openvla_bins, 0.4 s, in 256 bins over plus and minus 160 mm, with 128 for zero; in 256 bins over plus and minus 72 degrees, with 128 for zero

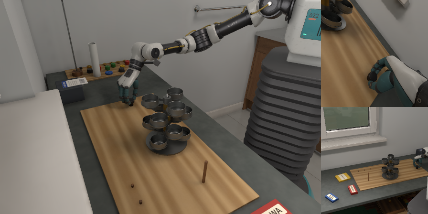R -135 -34 1016, 0 85 52, -60 42 -69, 26, tips 15 27 124, 24 68 125, 7 68 125, -9 40 64, -21 39 58. Base. Camera 1320, 0 -85 -52

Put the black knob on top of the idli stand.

128 117 120 128 128 128 27 128 127 128 128 127 128 128 127 128 128 128 125 128 129 126 128 128 128
